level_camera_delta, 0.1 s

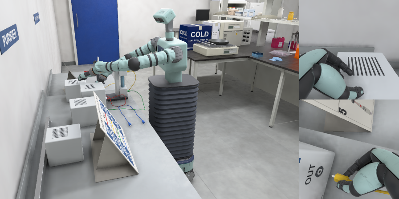R -456 687 1815, -43 39 -81, -24 82 52, 3, tips 15 29 105, 13 51 105, 6 38 53. L -510 568 1718, -44 68 58, 80 0 60, 16, tips 13 -19 104, 13 -59 105, 6 -36 62. Base. Camera 1582, 0 39 92, 100 -1 0

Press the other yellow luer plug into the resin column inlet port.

R495497498499504502497t500506498i501494498m500500499 L500507500500500500499t500500500i500501500m500500500
